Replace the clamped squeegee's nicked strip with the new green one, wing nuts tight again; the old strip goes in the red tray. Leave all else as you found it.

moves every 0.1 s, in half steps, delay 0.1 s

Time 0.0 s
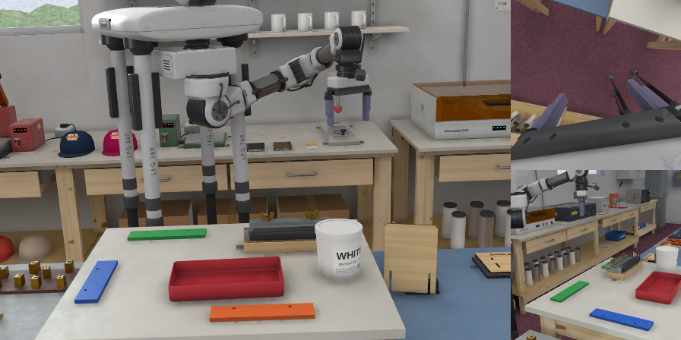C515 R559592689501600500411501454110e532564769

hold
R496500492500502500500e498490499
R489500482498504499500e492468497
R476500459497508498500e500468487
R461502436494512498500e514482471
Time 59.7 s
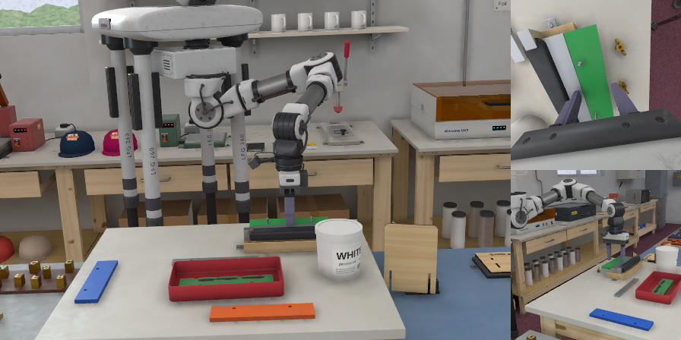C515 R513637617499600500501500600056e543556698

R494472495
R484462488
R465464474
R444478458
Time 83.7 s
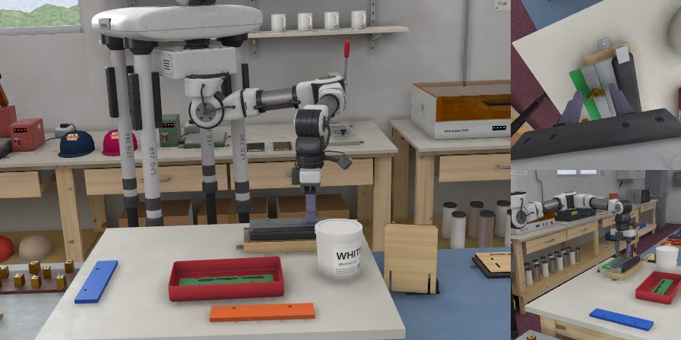C515 R526635614500600500488500401048e547572701

R500476500500498500500
R498462503500492500500
R494456505500484500500
R484464511500466500500
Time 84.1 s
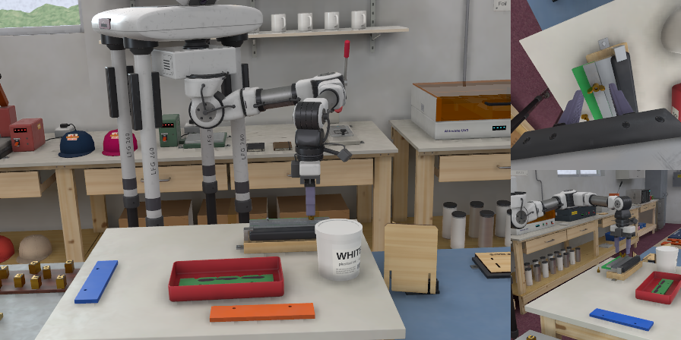C515 R526629614500600500491500400048e547570701

R476480515500448500500
R470492520502436501500e500490510
R467498520502432501500
R467502520500430500500
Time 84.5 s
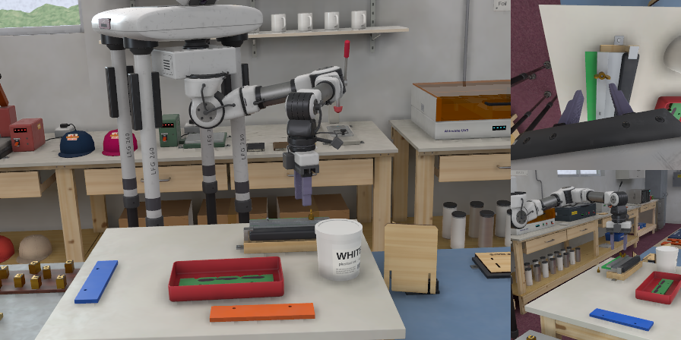C515 R521625617500600500529500404048e547566703

R467502520501428498500
R467500520501428498500
R467500520500430500500
R469502522500430500500
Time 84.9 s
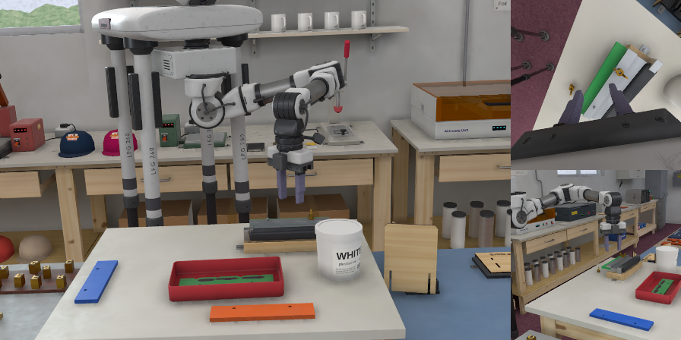C515 R514625621501600500572499430048e546562704

R469502522502428501500
R467500520502428501500
R468500519500430500500
R467500520500430500500
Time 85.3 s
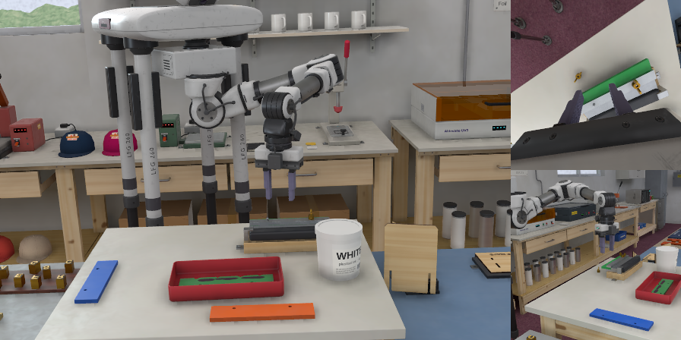C515 R507626626500600501597500474048e545558706

R467500520500430500500
R468504519500432500500e500502503
R472510517500438500500e509524502
R480526513500452500500
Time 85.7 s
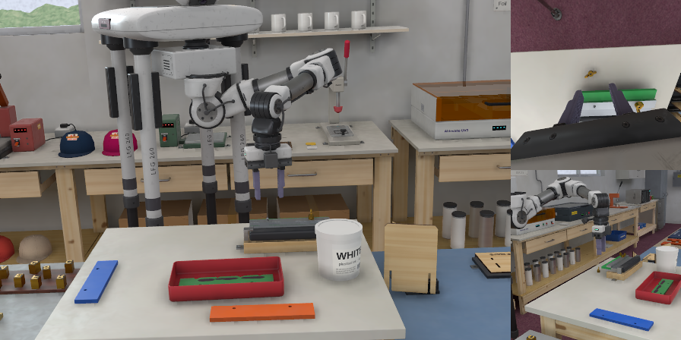C515 R501626630500600500597500523048e544554707

R487540510500470500500
R492542504500486500500
R496532502
R500516500
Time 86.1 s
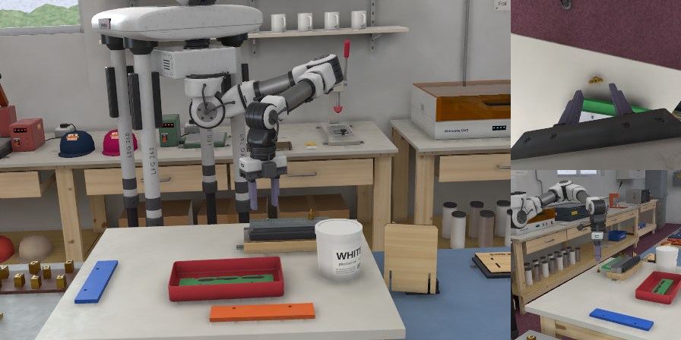C515 R498634631500600500591500541048e545558706

hold
hold
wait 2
R500510500
R500520500500502500500
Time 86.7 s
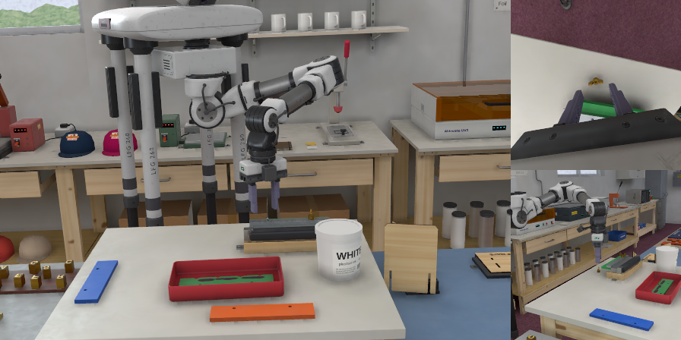C515 R498635632500600500591500541048e546559705

R500536500500504500500
R500544500500504500500
R500546500500504500500
R500538500
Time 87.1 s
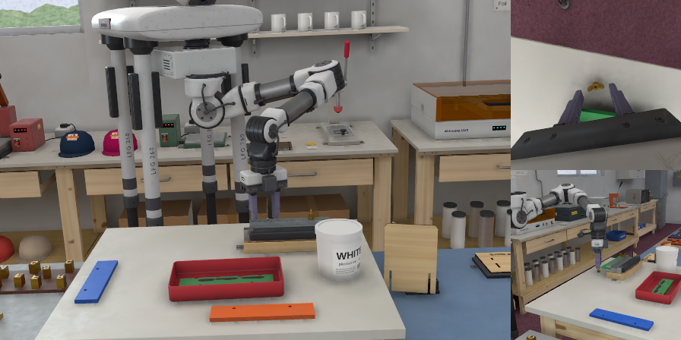C515 R498643632500600500592500538048e546562704

R500526500
R500516500
hold
hold
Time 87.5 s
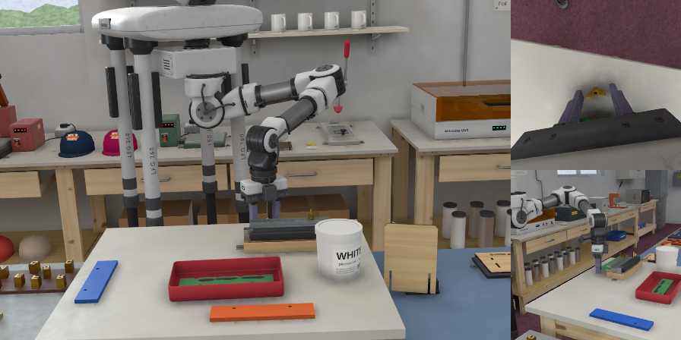C515 R498648632500600500593500538048e547565703

hold
R500500500500500500473
hold
hold
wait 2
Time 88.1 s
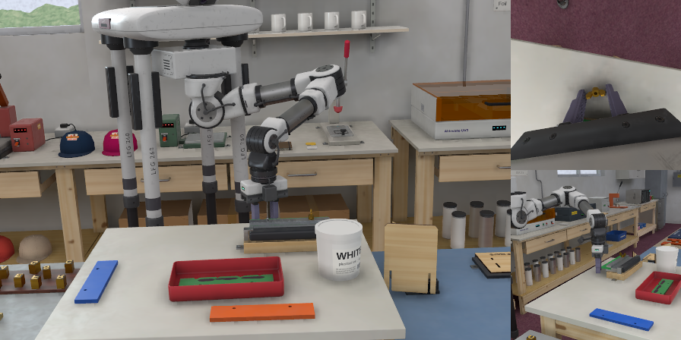C515 R498648632500600500593500538033e547565703

hold
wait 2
R500492500
R500480500
R500458500
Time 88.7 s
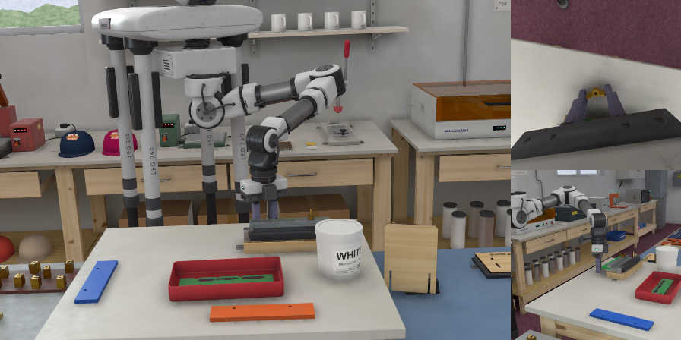C515 R498647631500600500593500538033e547565703

R500438500
R501424498
R502422494
R502434477
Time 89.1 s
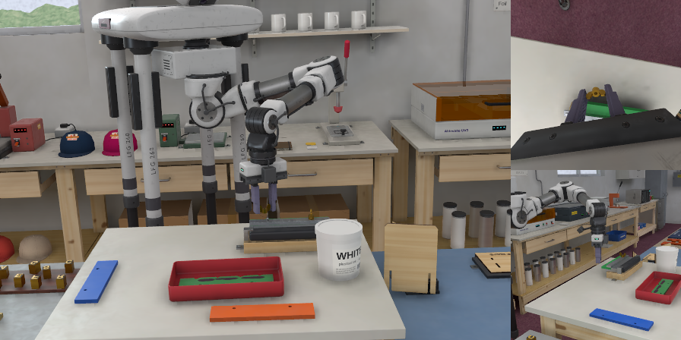C515 R498634631500600500593500538033e546559705

R504452455
R504478431
R506496422
R504508438
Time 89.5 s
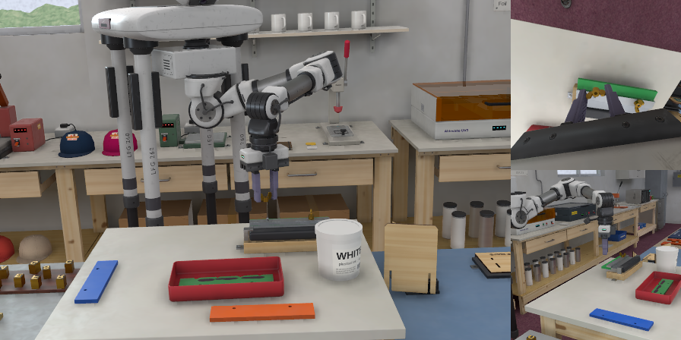C515 R499625621500600501593500538033e543555700

R502510464
R502506484
hold
hold
